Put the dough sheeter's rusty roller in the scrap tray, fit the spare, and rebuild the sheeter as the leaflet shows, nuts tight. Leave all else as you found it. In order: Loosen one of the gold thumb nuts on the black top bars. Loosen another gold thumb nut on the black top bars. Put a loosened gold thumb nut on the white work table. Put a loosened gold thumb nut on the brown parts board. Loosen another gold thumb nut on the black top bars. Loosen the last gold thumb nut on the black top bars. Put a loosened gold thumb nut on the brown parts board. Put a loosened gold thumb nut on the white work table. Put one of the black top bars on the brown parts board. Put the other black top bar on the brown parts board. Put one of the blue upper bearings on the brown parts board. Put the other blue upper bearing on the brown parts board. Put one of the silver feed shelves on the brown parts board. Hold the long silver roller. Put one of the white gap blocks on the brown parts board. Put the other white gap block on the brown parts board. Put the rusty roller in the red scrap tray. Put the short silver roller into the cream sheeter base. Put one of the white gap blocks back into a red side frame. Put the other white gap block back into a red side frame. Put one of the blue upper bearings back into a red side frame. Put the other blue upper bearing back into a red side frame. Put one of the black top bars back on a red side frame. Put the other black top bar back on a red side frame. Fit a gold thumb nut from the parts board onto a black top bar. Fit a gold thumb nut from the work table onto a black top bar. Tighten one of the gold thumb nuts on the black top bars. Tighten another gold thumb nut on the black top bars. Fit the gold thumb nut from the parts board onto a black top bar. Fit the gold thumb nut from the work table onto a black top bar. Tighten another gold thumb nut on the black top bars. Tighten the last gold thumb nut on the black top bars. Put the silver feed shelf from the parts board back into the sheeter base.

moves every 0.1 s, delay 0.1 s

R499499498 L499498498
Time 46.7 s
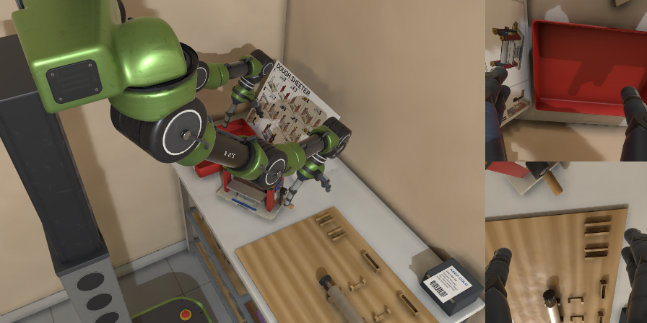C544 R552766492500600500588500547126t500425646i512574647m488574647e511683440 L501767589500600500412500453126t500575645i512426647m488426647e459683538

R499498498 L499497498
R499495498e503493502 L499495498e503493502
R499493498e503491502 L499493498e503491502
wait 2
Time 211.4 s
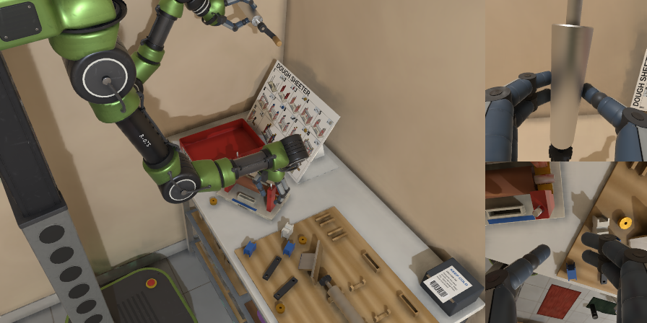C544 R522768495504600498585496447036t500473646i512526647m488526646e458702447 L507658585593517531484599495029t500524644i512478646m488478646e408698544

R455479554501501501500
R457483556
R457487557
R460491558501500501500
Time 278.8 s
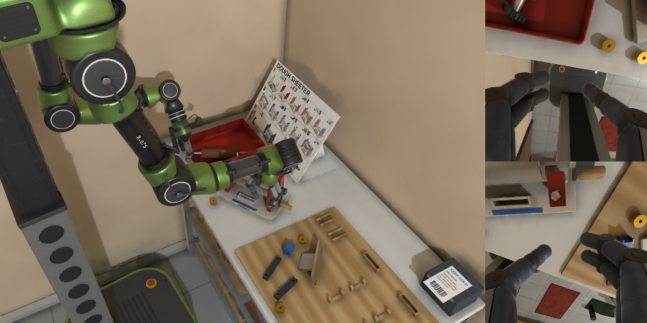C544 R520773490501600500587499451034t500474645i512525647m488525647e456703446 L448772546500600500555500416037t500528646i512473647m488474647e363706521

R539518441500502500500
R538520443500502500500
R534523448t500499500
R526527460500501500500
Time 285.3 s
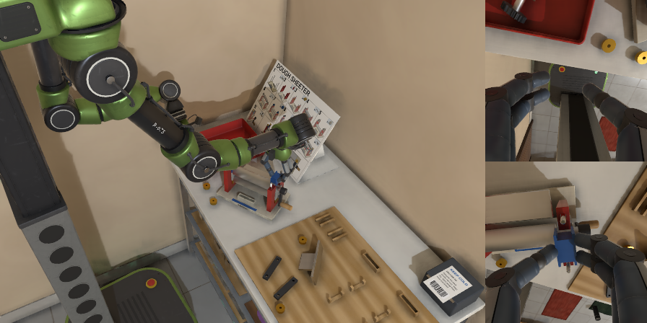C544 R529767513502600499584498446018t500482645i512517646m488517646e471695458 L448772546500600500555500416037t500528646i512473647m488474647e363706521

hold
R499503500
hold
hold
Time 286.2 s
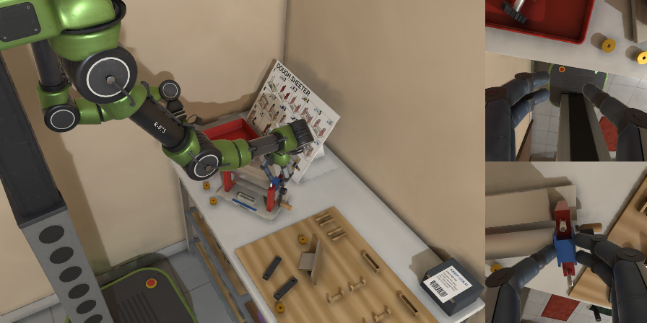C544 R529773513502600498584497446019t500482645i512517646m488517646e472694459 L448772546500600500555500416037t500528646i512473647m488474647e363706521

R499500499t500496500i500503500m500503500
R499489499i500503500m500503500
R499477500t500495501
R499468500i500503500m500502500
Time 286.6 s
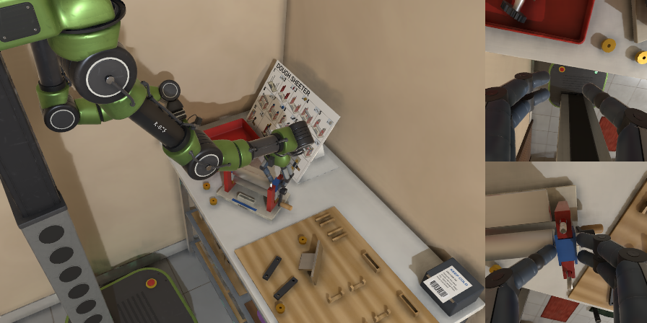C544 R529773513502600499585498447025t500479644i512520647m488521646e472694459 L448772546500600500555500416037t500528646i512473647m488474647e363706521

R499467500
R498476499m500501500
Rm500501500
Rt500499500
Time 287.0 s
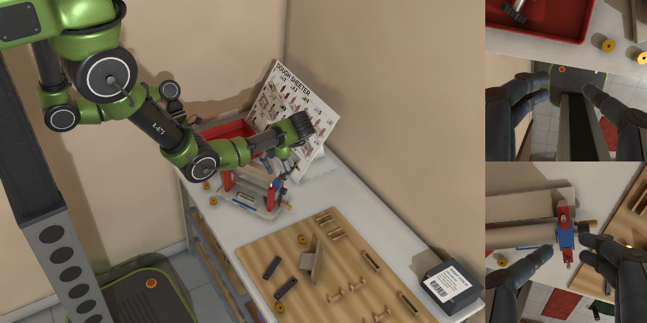C544 R529763513503600499585497447029t500476645i512523647m488523647e470695458 L448772546500600500555500416037t500528646i512473647m488474647e363706521

hold
hold
hold
Rt500497501i500503501m500503501
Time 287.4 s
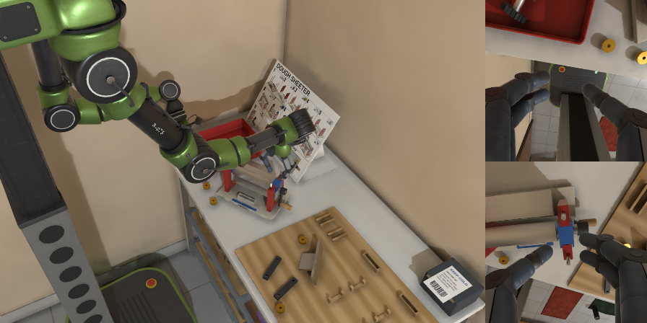C544 R529762513502600499585497447031t500476645i512523647m488523647e470696458 L448772546500600500555500416037t500528646i512473647m488474647e363706521

Rt500485504i500515503m500515503
Rt500470505i500529504m500529504
Rt500461501i500541500m500542500
Rt500465497i500537497m500537497
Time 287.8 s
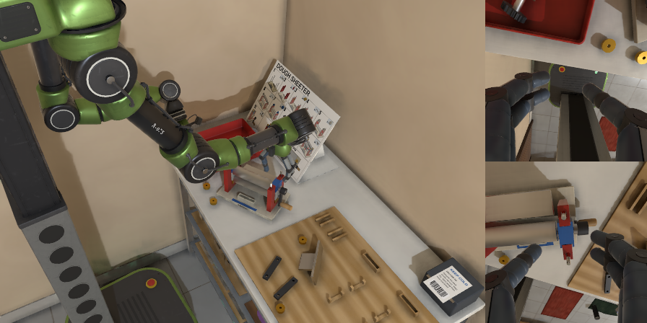C544 R529762513502600499585497447071t500455650i512543651m488543651e470696458 L448772546500600500555500416037t500528646i512473647m488474647e363706521

Rt500477495
Ri500511497
hold
hold
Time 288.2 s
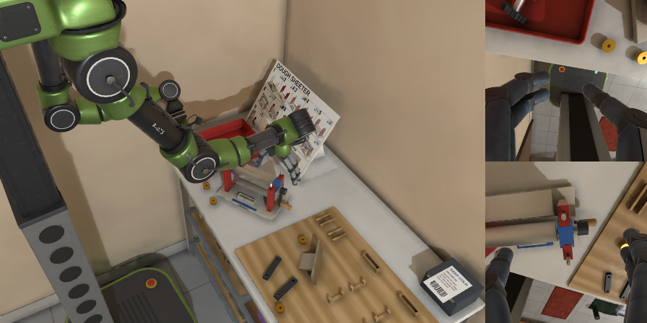C544 R529762513502600499585497447126t500426646i512573647m488573647e470696458 L448772546500600500555500416037t500528646i512473647m488474647e363706521

R500503487500501500500t500505500i500496500m500496500
R500508473500503500500t500509500i500491500m500492500
R501514456500504500500t500511500i500489500m500489500
R501519444500504500500t500502501i500499500m500500499
R502521436500504501500t500508502i500496501m500496501
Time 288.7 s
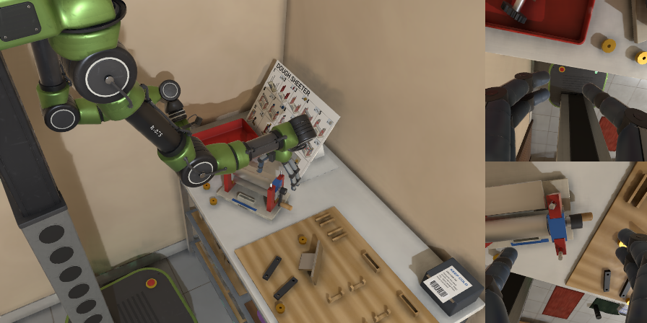C544 R529764507502600499583498445114t500434646i512565647m488565647e468697455 L448772547500600500555500416037t500528646i512473647m488474647e363706521

R501523433500505501500t500506499i500495499m500495499
R501523433501505501500t500509499i500490499m500490499
R501523433501505501500t500508499i500491499m500491499
R502523433501505501500t500511500i500489500m500489500
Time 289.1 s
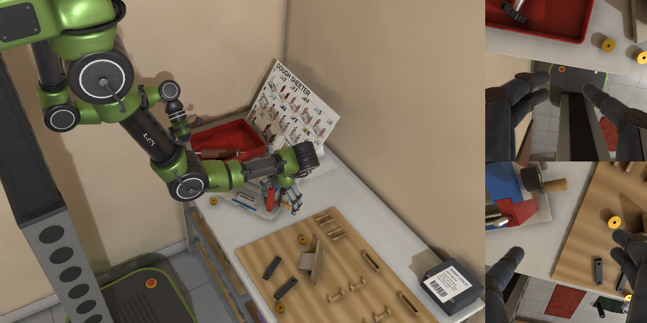C544 R530772486501600500580499441100t500442646i512559647m488559647e464700446 L448772546500600500555500416037t500528646i512473647m488474647e363706521

R502524433500505501500t500511500i500488500m500488500
R502523433500506501500t500511496i500488497m500488497
R502523433500506501500t500511490i500488491m500488491
R502523432500506500500t500510488i500489489m500491491
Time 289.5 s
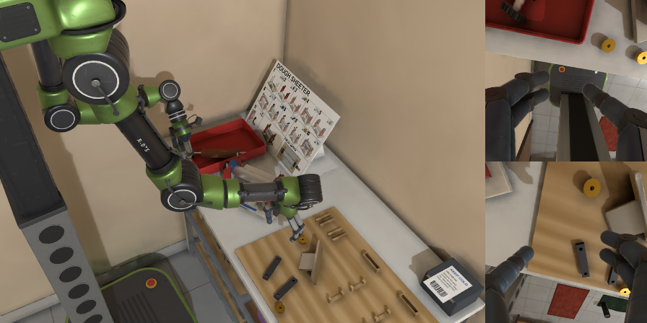C544 R532779465500600501577501436074t500454645i512545646m488545646e463702439 L448772546500600500555500416037t500528646i512473647m488474647e363706521

R502522433499505500500t500503500i500497499m500497499
R503522435499505500500t500501498i500499497m500499497
R503521439499505500500t500508493i500492493m500491492
R502521452499505499500t500510491i500490491m500490491
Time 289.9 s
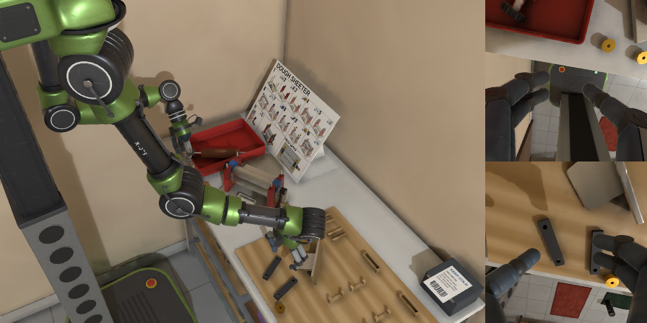C544 R533787443499600501573502431058t500462639i512537640m488537640e465701433 L448772546500600500555500416037t500528646i512473647m488474647e363706521

R500520466498504499500t500510494i500491494m500490494
R499514482t500497500i500503500m500503500
Rt500505497i500496498m500496498
Rt500503499i500498499m500498499
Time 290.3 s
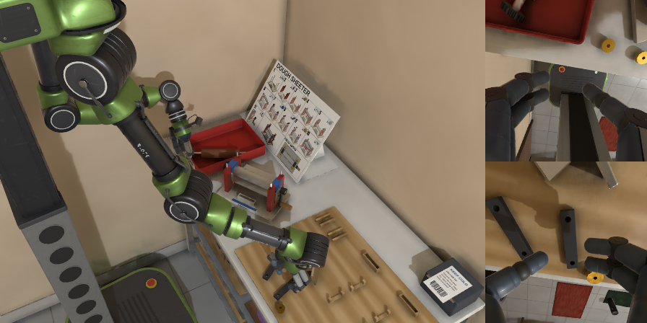C544 R533794430499600501569501428038t500472630i512527631m488527631e469699428 L449772546500600500555500416037t500528646i512473647m488474647e363706521

Rt500508497i500494498m500494498
R499499500t500509497i500494498m500493498
Rt500501500i500498500m500498500
R499504500t500501500i500499500m500498500
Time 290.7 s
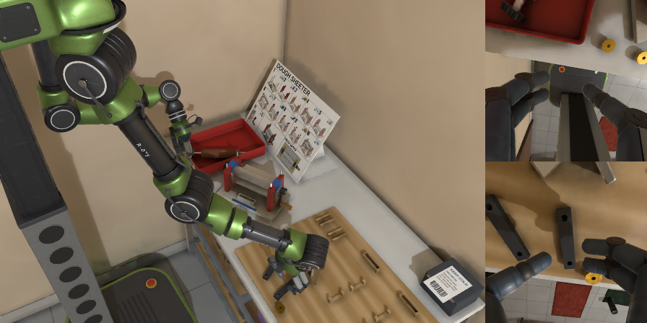C544 R534794429500600500569500428028t500478628i512523630m488523630e470699428 L449772546500600500555500416037t500528646i512473647m488474647e363706521

R499514499t500496502i500501501m500502501
R499522499500499500500i500501501m500501501
R499526498500498499500
R499522499
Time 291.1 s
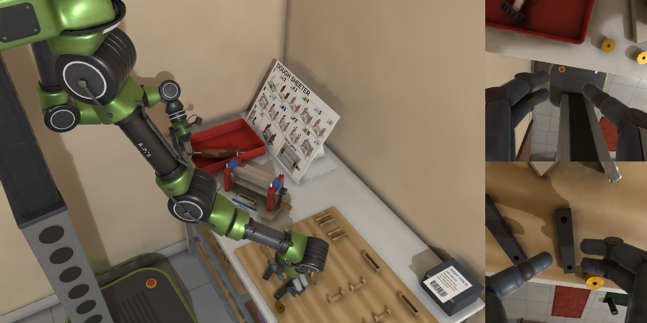C544 R533798429499600500569500428029t500477629i512523630m488522630e473698428 L448772546500600500555500416037t500528646i512473647m488474647e363706521

hold
hold
hold
R498500500500500500500
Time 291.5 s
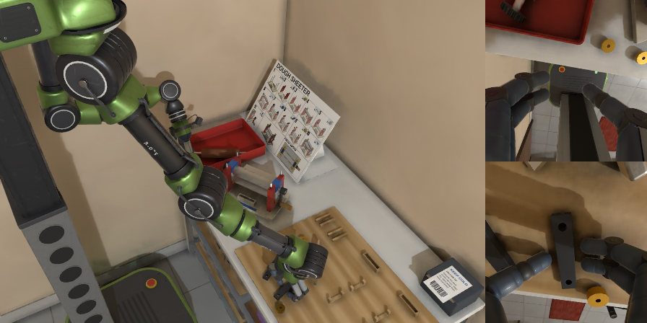C544 R534803429500600500570500429030t500476629i512523630m488523631e478695427 L449772546500600500555500416037t500528646i512473647m488474647e363706521

Rt500500501
Rt500504501i500495500m500495500
hold
Rt500505500i500495500m500495500
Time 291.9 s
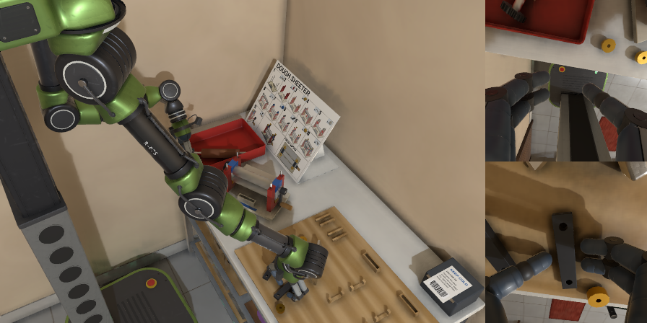C544 R534803429500600500570500429028t500477629i512522630m488522631e478695427 L448772546500600500555500416037t500528646i512473647m488474647e363706521

Rt500505500i500495500m500495500
Rt500505500i500495500m500495500
Rt500504500i500495500m500495500
Rt500499500i500499500m500499499
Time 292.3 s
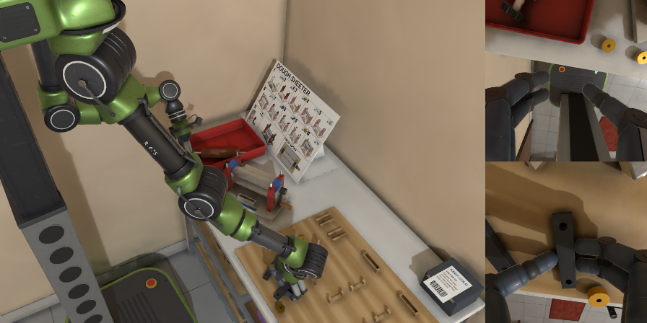C544 R533803429500600500570500429016t500483629i512516631m488516631e478695427 L448772546500600500555500416037t500528646i512473647m488474647e363706521

Rt500503498i500498498m500497498
Rt500507496i500495497m500495497
R499500500t500510494i500493496m500493496
Rt500509495
Rm500493497
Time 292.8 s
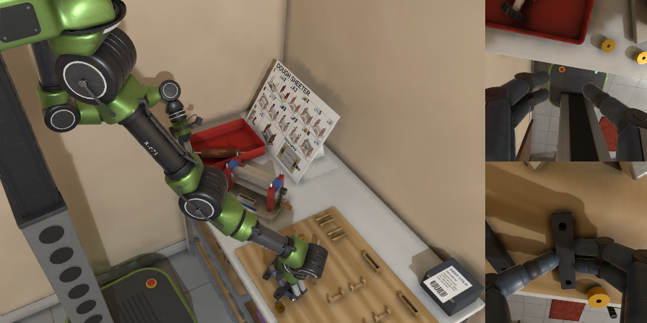C544 R533804429500600500570500429013t500484628i512515630m488515630e478695427 L449772546500600500555500416037t500528646i512473647m488474647e363706521

R499498500t500508496
R499497500
R499494500i500493497
R499489500
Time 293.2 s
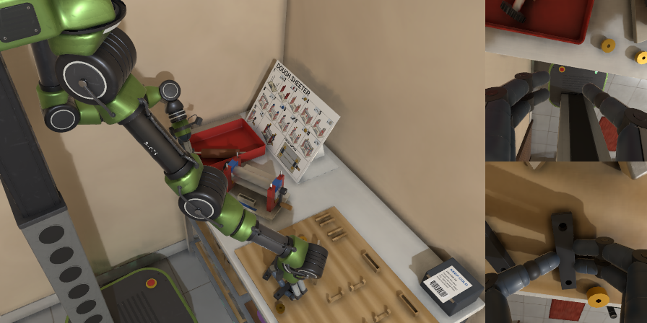C544 R534803429500600500570500429013t500485628i512515630m488515630e478695427 L449772546500600500555500416037t500528646i512473647m488474647e363706521

R497482506501498501500
R493474516501496501500
R487471532502494502500
R482472546502493502500
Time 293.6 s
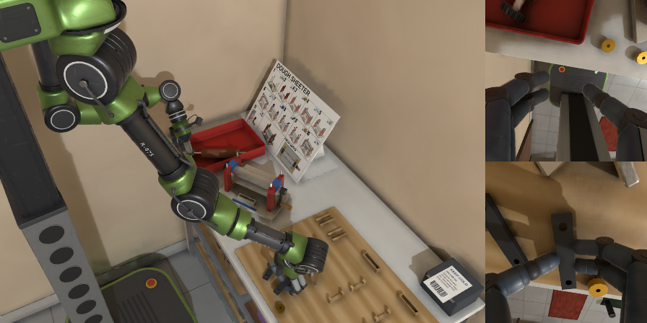C544 R533798431499600501572501431013t500485628i512515630m488515630e473697428 L449772546500600500555500416037t500528646i512473647m488474647e363706521

R478475557502493502500
R476479562501494501500
R475480564501495500500
R475481565501495500500
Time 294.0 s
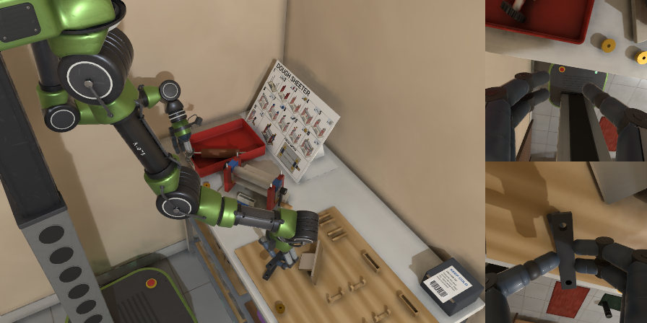C544 R526790449497600502577503436013t500485628i512515630m488515630e462702434 L449772546500600500555500416037t500528646i512473647m488474647e363706521

R475481565501496500500
R475481565500496500500
R475482565500496500500
R476481565500496499500
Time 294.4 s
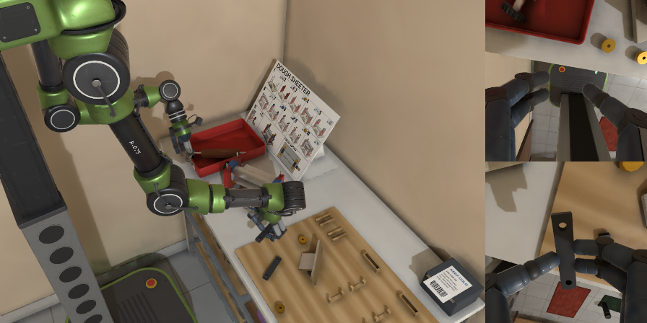C544 R518784470498600501580503440013t500485628i512515630m488515630e454704439 L448772546500600500555500416037t500528646i512473647m488474647e363706521

R476481565500497499500
R476480565500497499500
R476480565500498499500
R476480565500498498500
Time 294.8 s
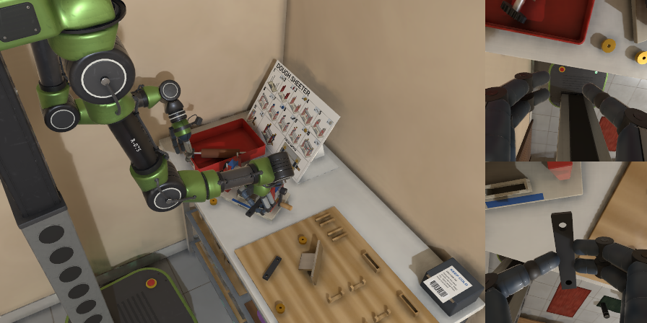C544 R511778491499600500582501443013t500485628i512515630m488515630e451705442 L448772546500600500555500416037t500528646i512473647m488474647e363706521

R477480565500498498500
R477480565500498498500
R477481565500498499500
R477481565500498499500
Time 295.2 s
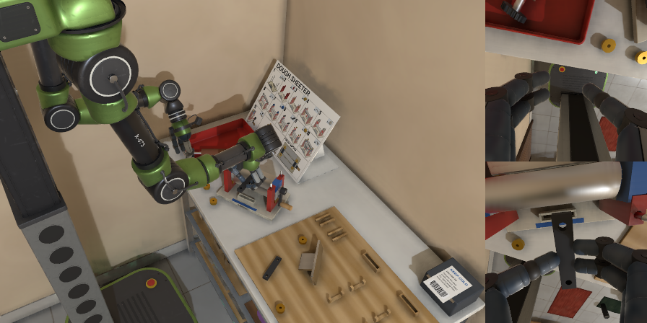C544 R503772512501600499584498445013t500485628i512515630m488515630e451704448 L448772546500600500555500416037t500528646i512473647m488474647e363706521

R479483560500498498500
R482485551
R486489536500499498500
R491493520
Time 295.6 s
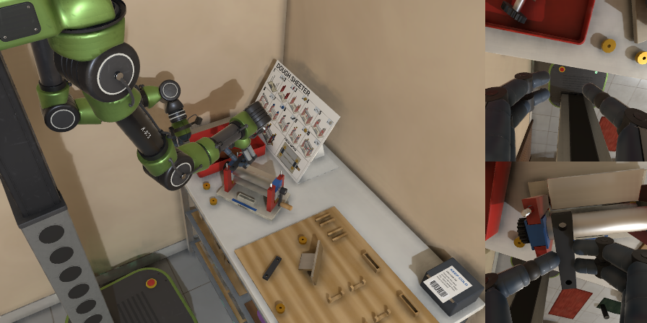C544 R497767531503600498585496447013t500485628i512515630m488515630e453702457 L448772547500600500555500416037t500528646i512473647m488474647e363706521

Rt500507497m500492496
hold
hold
hold
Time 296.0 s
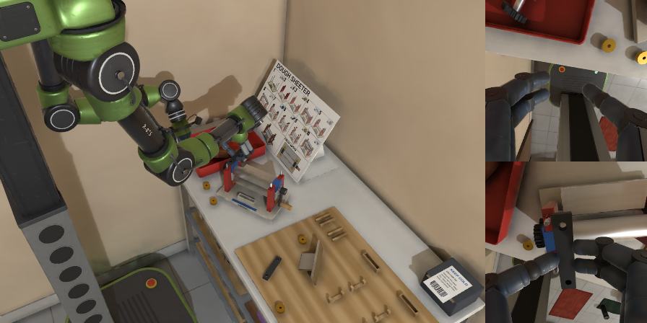C544 R496766534504600498585496447013t500484628i512514630m488514630e454701459 L448772546500600500555500416037t500528646i512473647m488474647e363706521

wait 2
R500500499
hold
R500499498
hold
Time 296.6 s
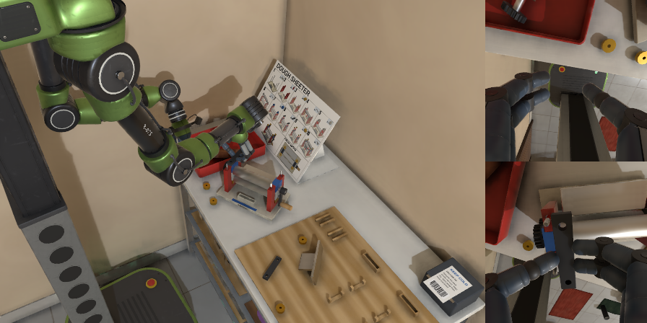C544 R496766534504600498585496447013t500484628i512514630m488514630e454701459 L448772546500600500555500416037t500528646i512473647m488474647e363706521

hold
hold
R493500503501500501500
R487501506
R487502507501500501500
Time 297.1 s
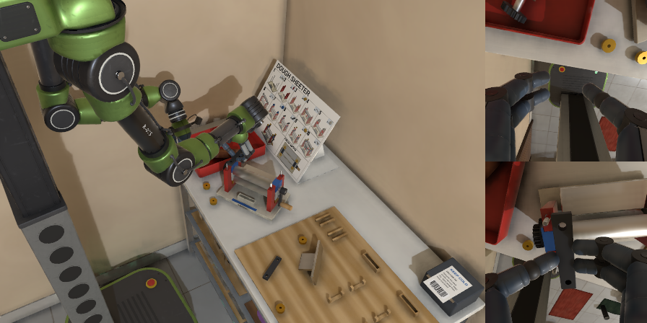C544 R496766534503600498585496447013t500484628i512514630m488514630e454701459 L448772546500600500555500416037t500528646i512473647m488474647e363706521

R490503505
R495506502
R498508500
R499507499
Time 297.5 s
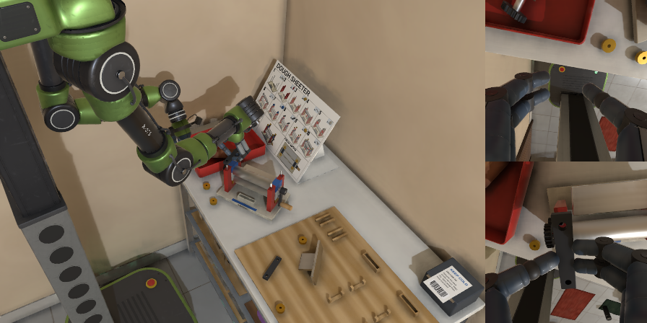C544 R492768536503600499585497447013t500484628i512514630m488514630e453701460 L448772546500600500555500416037t500528646i512473647m488474647e363706521

hold
hold
hold
R499503500
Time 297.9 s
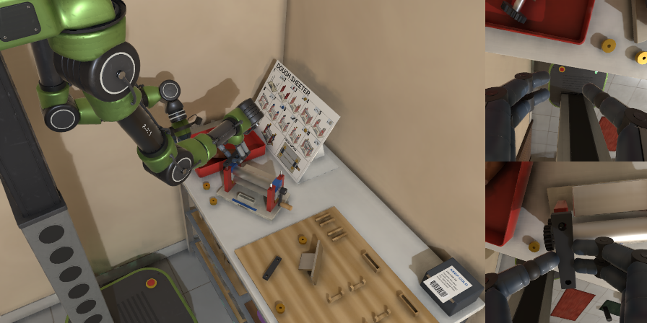C544 R492770536502600499585497447013t500484628i512514630m488514630e453701460 L448772546500600500555500416037t500528646i512473647m488474647e363706521

R499507500
R499512500
R499515499t500506497i500495497m500494497
R499512499500499500500t500502499i500498499m500498499
